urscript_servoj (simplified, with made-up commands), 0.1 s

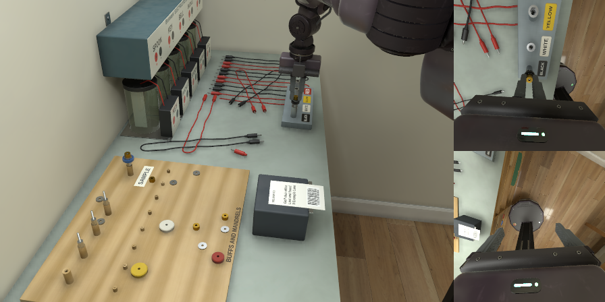R joints 157 22 -123 137 -43 40 -156, 300 -68 323, 0 0 -100, 0 -100 0, 110. L joints 94 16 -119 71 -65 12 116, 563 114 94, 0 0 -100, -50 -86 0, 12. Torso joints 831. Base. Camera -377 631 635, 78 -25 -58, -30 -95 1
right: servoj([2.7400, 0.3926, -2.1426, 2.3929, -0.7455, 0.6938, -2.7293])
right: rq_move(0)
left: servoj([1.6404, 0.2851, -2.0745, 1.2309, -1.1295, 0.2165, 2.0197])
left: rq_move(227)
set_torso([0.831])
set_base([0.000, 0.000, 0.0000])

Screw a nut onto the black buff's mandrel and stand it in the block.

right: servoj([2.7394, 0.3924, -2.1437, 2.3924, -0.7454, 0.6933, -2.7303])
left: servoj([1.6343, 0.2816, -2.0758, 1.2258, -1.1252, 0.2142, 2.0173])
left: rq_move(255)
set_base([0.000, 0.000, 0.0001])
